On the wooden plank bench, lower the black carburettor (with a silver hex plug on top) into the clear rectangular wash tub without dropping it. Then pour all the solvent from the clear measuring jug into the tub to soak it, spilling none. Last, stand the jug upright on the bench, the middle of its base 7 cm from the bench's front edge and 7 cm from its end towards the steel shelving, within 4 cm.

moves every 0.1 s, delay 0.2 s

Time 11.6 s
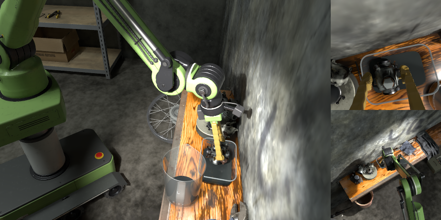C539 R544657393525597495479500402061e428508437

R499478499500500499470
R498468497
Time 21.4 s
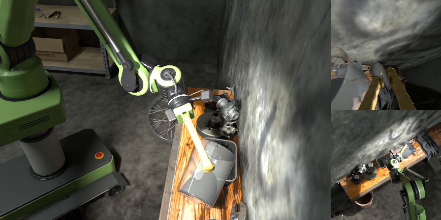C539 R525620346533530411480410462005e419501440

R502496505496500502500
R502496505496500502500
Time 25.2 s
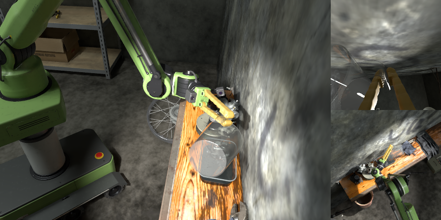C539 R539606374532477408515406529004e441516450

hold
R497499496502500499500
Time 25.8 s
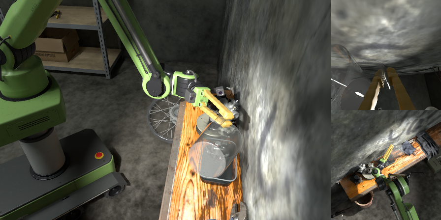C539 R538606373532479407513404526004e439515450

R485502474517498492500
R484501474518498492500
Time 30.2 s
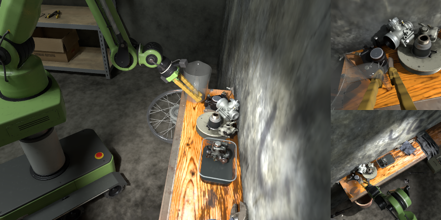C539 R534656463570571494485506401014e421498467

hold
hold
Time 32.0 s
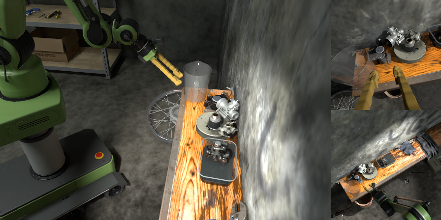C539 R513635465570571494485506401032e387482469

hold
hold
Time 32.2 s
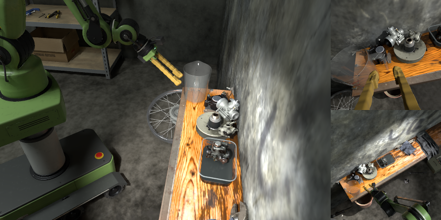C539 R513635465570571494485506401032e387482469

hold
hold
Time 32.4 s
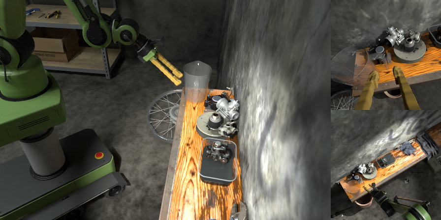C539 R513635465570571494485506401032e387482469

hold
hold
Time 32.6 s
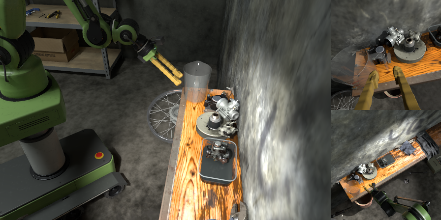C539 R513635465570571494485506401032e387482469

hold
hold
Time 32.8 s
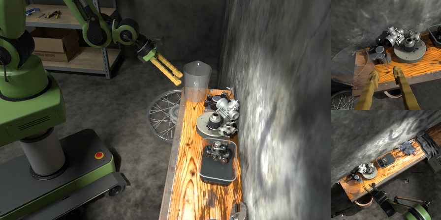C539 R513635465570571494485506401032e387482469

hold
hold
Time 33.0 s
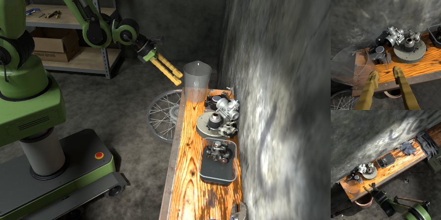C539 R513635465570571494485506401032e387482469

hold
hold
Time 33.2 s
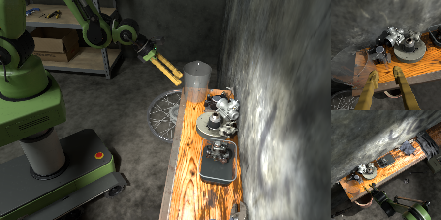C539 R513635465570571494485506401032e387482469

done
